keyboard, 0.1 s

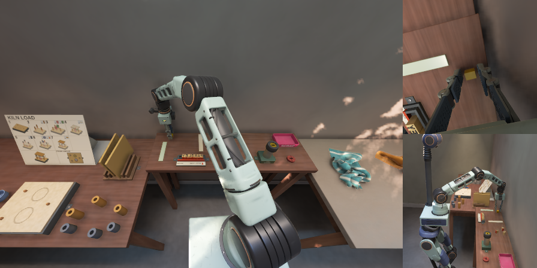R -196 623 583, 0 100 0, -3 0 100, 34. Base. Camera 659, 0 73 68, 100 0 0

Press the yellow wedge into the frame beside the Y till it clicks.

> x33
